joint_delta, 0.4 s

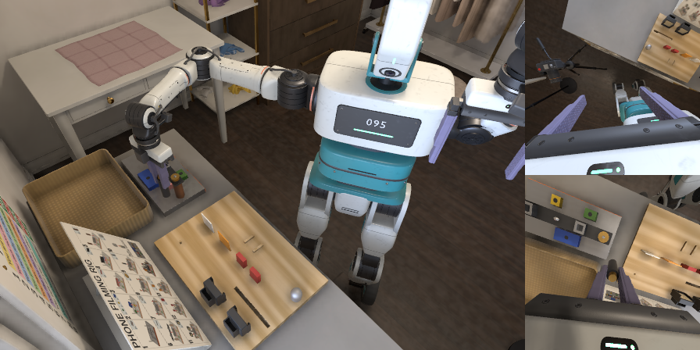R joints 88 101 -85 99 -89 93 18, 309 -579 192, 0 0 -100, 33 94 0, 25. L joints 162 33 -117 90 147 -109 52, 325 183 536, 0 0 -100, 0 -100 0, 128. Torso joints 386. Base. Camera 915 -40 1052, -63 -22 -75, -32 95 -1

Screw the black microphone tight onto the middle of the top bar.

R496559523486505520253494 B500500500
